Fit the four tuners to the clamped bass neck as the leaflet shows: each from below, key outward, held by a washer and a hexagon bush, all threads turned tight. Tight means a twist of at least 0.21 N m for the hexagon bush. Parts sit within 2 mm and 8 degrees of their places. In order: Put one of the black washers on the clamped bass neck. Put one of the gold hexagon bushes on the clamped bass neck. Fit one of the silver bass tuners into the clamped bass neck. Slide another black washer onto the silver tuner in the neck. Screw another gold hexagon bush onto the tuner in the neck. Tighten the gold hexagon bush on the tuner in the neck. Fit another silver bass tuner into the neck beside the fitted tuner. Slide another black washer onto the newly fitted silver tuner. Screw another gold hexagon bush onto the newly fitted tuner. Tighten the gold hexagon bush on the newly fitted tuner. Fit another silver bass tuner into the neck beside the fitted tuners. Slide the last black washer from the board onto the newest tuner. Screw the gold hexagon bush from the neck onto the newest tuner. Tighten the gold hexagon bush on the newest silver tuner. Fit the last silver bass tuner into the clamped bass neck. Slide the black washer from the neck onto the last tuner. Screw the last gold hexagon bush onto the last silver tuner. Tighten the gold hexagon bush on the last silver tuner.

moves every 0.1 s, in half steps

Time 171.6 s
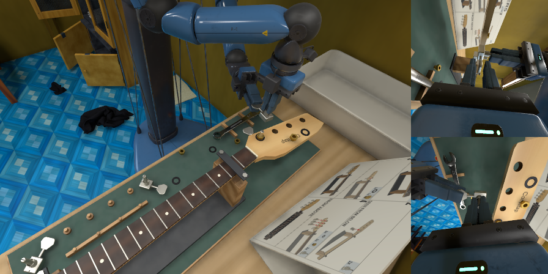C551 R550609364500600500570500429007e476560392 L545616372519500402500400500020e520566491

L502500489
hold
hold
L500498500499500502480
hold
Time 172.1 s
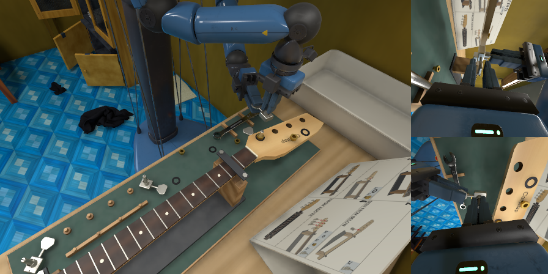C551 R550609364500600500570500429007e476560392 L546616371519500402500400500020e521566490

L500500500
hold
hold
hold
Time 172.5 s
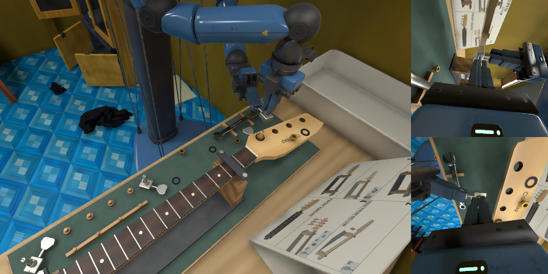C551 R550610364499600499570500429007e476560392 L546616371519500402500400500004e521566490

hold
hold
R498498499501500498523
hold
R500498500
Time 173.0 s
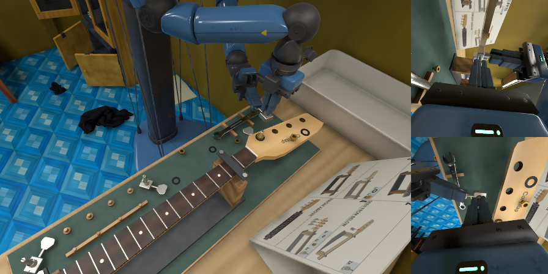C551 R550610364500600499570500429007e476560392 L546616371519500402500400500004e521566490

hold
hold
L500498500500500500500
hold
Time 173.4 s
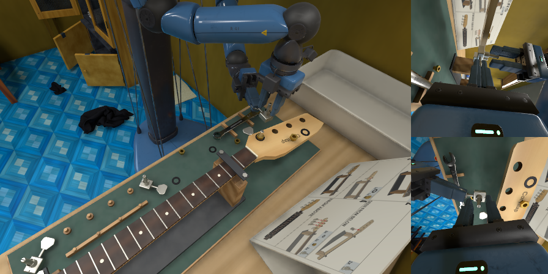C551 R550609364500600500570500429030e476560392 L546616371519500402501400500004e521566490

hold
R499490502
R499470502
R498460499500500500510
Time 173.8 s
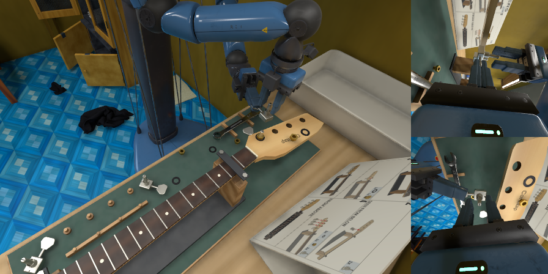C551 R550608364500600500570500429030e476560392 L546616371519500402500400500004e521566490

R499462494
R496472485
R490486472
R481494456
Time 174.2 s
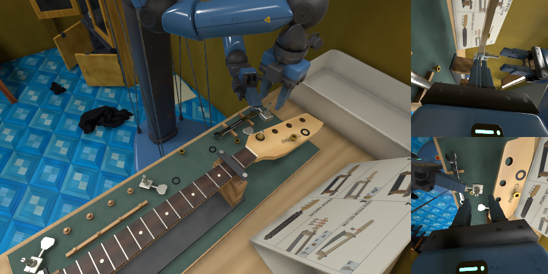C551 R549601361500600500570500429040e477560390 L546616371519500402500400500004e521566490

R475498440
R477500441
R482500454
R491500474
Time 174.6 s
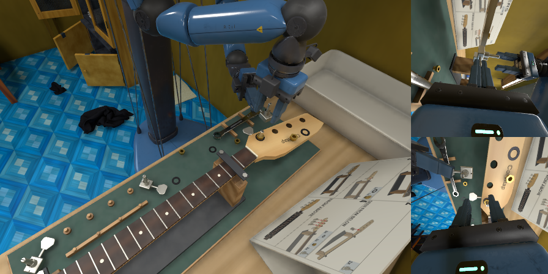C551 R545600350500600500570500429040e476559386 L546616371519500402500400500004e521566490

R497500491
hold
hold
hold
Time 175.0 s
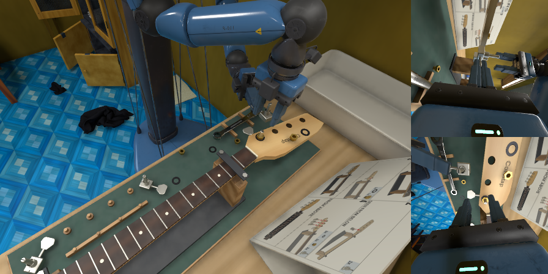C551 R544600348500600500570500429040e476559386 L546616371519500402500400500004e521566490

hold
hold
hold
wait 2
R482496505500490500495 L499508497506500502500
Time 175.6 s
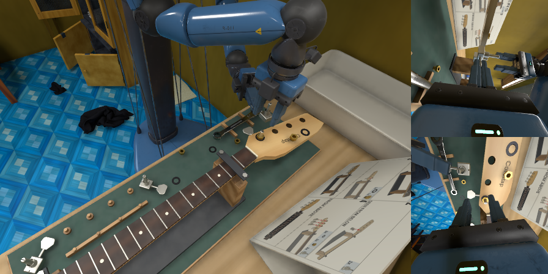C551 R544600348500600500570500429040e476559386 L546616371519500402500400500004e521566490

R463494509500480500500 L501518496513500502500
R447500510500470500500 L500528493519500503500
R438510514500464500500 L498536492524502504500
R441526513500464500500 L499536490525502505500
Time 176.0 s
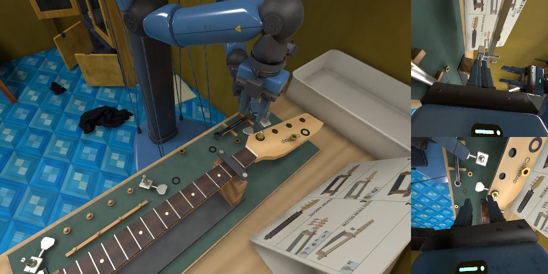C551 R533601350500600500584500445035e467563390 L546622370518514403503401486004e521566489

R449542511500468500500 L503530488524502504500
R457560510501474503500 L506522477515500503500
R463574509499478502500 L507514468509500501500
R466584508500480500500 L508508460506500502500
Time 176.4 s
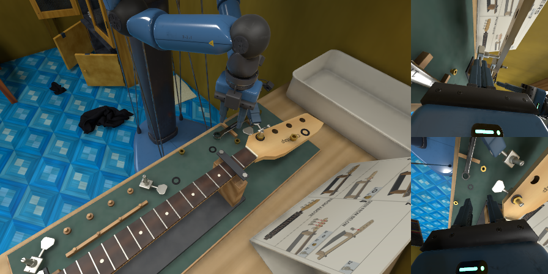C551 R523613352500600500593500464035e457566395 L547627365517526405505404474004e522566485

R467588507500480500500 L508502460
R469580506500482500500 L505498467498500499500
R471568507500484500500 L503494478496500499500
R479550505498488499500 L502488487491500499500
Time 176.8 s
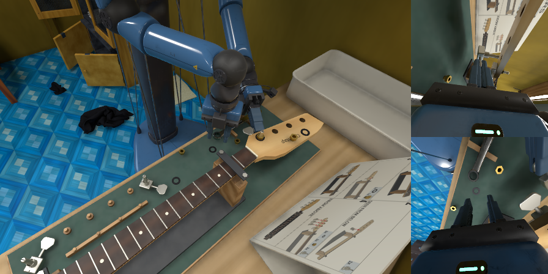C551 R517629353500600500597500476035e451566399 L548627358517527405505404474004e523567478

R488532504498494499500 L502484494488500497500
R496514502500498500500 L501484496483500496500
L502484494479500495500
R500498500 L501488491476500496500
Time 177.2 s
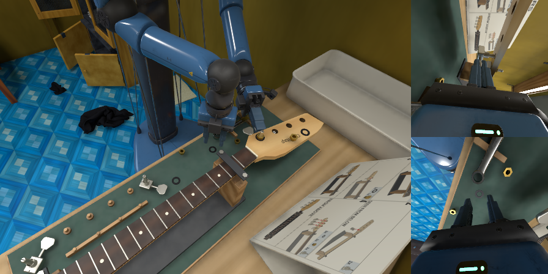C551 R515636354500600500598500481035e450567399 L548624356517514403503401486004e524567475

L501490491476500496500
L502490494483500496500
L501490496489500498500
L501490498
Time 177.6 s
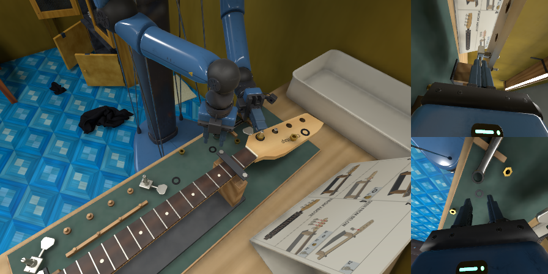C551 R515635354500600500598500480035e450567400 L548622354518501402500400499004e525567469

L500490500
L499492502
hold
hold
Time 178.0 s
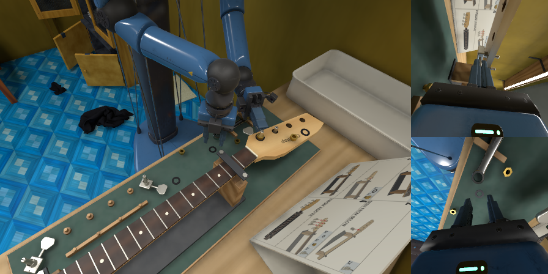C551 R515635354500600500598500480035e450567400 L548620354518500402500400500004e525567470

L500496500
L500490500
L500488500
L499488502
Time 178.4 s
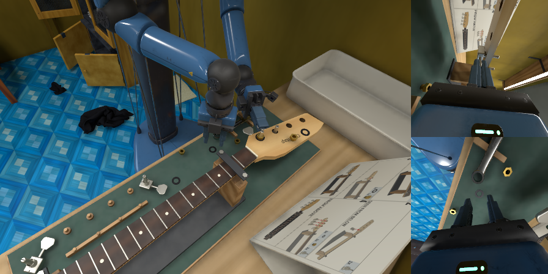C551 R515635354500600500598500480035e450567400 L548619354518500402500400500004e525567472

hold
hold
hold
R500518500
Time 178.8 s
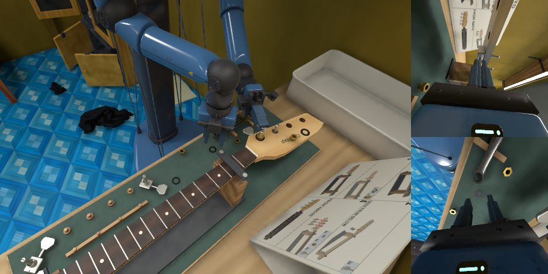C551 R515635354500600500598500480035e450567400 L548618354518500402500400500004e525567472

R499538502
R499544502
R499540502
R500530500
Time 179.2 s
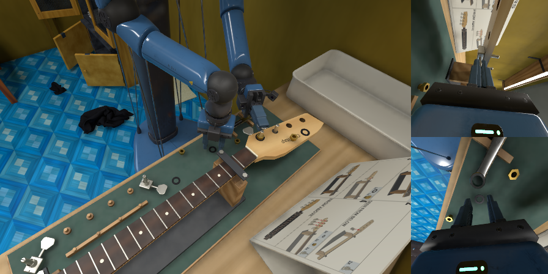C551 R515644354500600500598500480035e451566399 L548618354518500402500400500004e525567472

R500518500
hold
R499502502
R499502502500500500465
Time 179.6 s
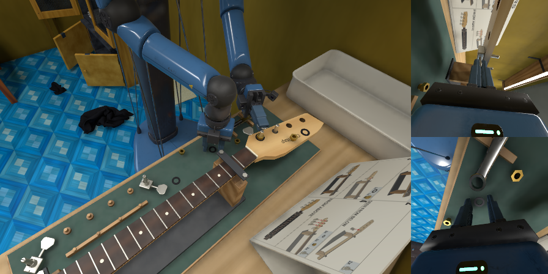C551 R515646354500600500598500480035e452566398 L548618354518500402500400500004e525567472

hold
hold
hold
hold
hold
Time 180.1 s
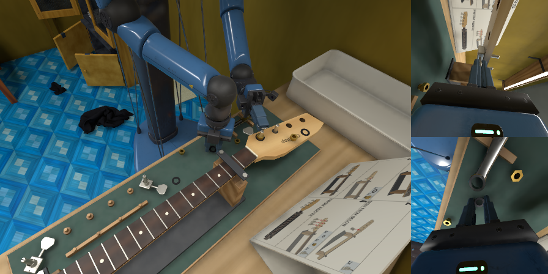C551 R515646354500600500598500480022e452566398 L548618354518500402500400500004e525567472

hold
hold
R499482502
R500460500
R508434498
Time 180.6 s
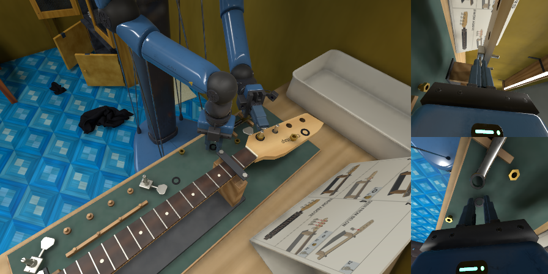C551 R515644354500600500598500480022e451567399 L548618354518500402500400500004e525567472

R516416498
R524406497
R528402495
R533400493
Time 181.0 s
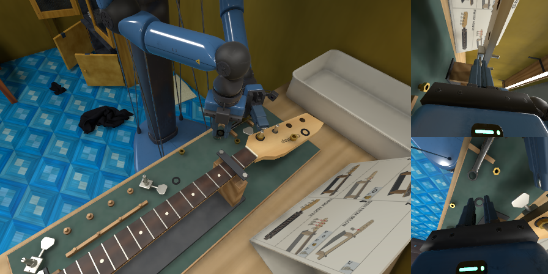C551 R519625354500600500598500480022e453566398 L548618354518500402500400500004e525567472

R539404492
R547416491
R558432489
R572452486
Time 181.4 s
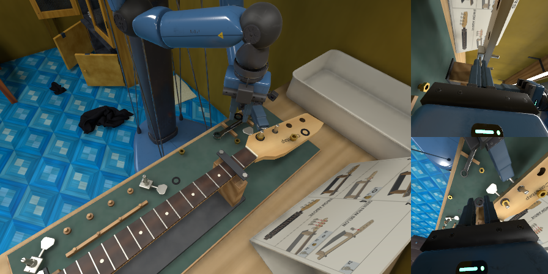C551 R530604351500600500598500480022e464564392 L548618354518500402500400500004e525567472

R582468483
R584482482
R579492483
R558498489
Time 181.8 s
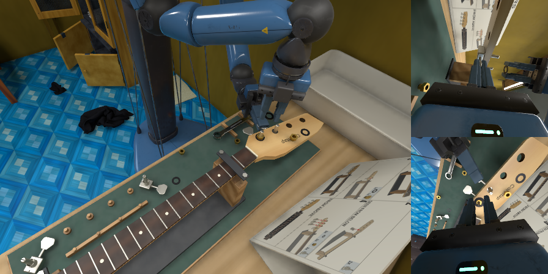C551 R548600347499600500598501480022e479557384 L548618354518500402500400500004e525567472

R536500493
R517500497
hold
hold
